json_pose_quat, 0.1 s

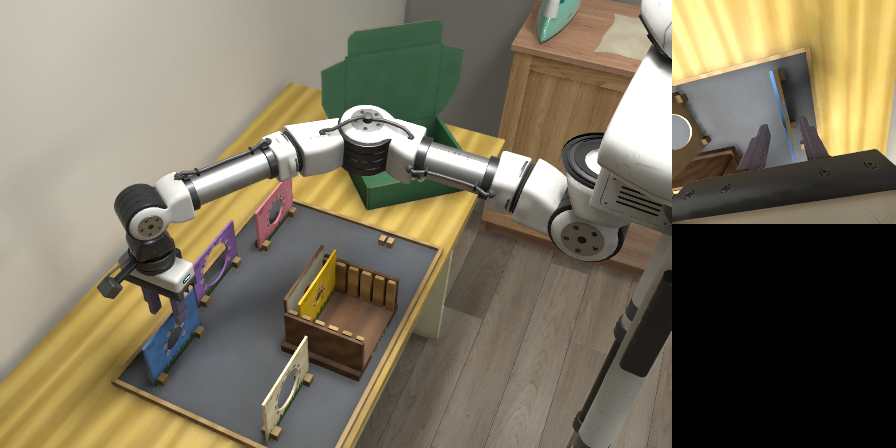R 795 354 134, 0 0 -100, 100 10 0, 40. Base. Camera 167 854 1052, 37 -62 -69, -85 -52 0
{"arm": {"position": [0.795, 0.354, 0.134], "rotation": [0.002, 0.672, 0.741, -0.001], "gripper": 0.040}, "base": [0.000, 0.000, 0.000]}

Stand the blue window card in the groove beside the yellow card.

{"arm": {"position": [0.795, 0.354, 0.124], "gripper": 0.017}}
